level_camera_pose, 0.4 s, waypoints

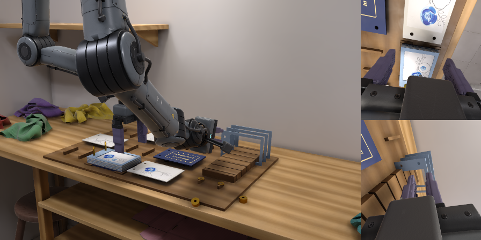R 109 344 1070, 46 28 84, 18 -96 22, 21. L -145 363 1051, 0 100 0, -54 0 -84, 94. Base. Camera 452, 0 27 96, 100 0 0
R527586517546528584518404522021 L464591513500600500446500416094 B500500500

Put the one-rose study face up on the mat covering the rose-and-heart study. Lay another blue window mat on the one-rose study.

R538589521553505585503400504021 L476596505501600500446500416094
